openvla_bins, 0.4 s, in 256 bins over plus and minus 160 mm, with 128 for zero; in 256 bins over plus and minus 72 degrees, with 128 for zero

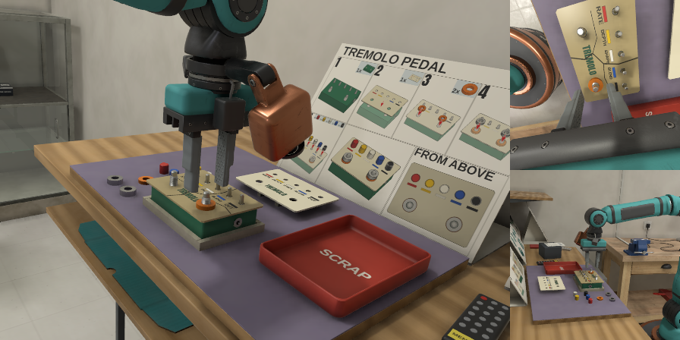R -63 11 575, -11 93 34, 76 -14 63, 37. Camera 312, 11 -93 -34

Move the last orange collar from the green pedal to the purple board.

127 140 133 128 128 128 85
